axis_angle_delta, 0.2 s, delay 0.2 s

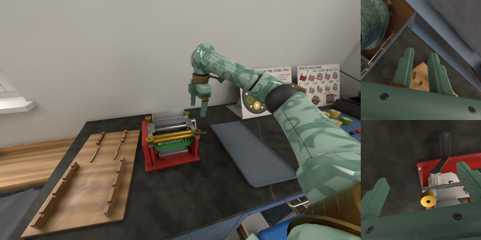R 545 -351 1082, 1 1 -100, -98 21 -1, 98. L 389 342 1060, 0 1 -100, 97 26 0, 22. Base. Head -29 34. Camera 160 -43 1349, 72 -41 -57, -49 -87 0

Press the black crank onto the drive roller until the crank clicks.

right position: -5.6 -8.3 1.5; rotation: 0.49 0.49 0.72 0.6
left position: 0.0 -0.1 0.0
base: 0.0 0.0 0.0
head: 0.1 0.0
